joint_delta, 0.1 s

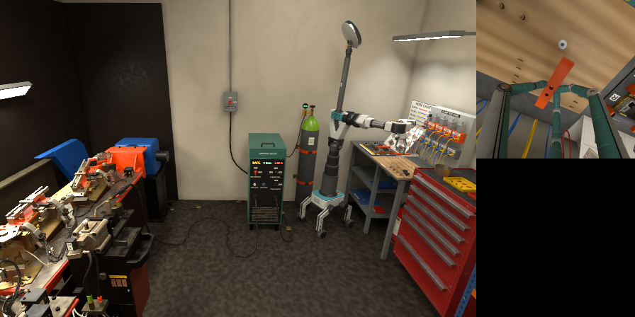R joints 50 96 -51 117 -97 79 146, 398 -460 952, 17 -10 -98, 54 84 0, 13, tips 0 -26 198, 4 5 197, -4 5 197. Torso joints 362. Base. Camera -2081 -1893 1830, 43 83 -36, 89 -46 0

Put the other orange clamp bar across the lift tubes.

R527364535509442613585505t500524492i477484487m523483487 B500500500
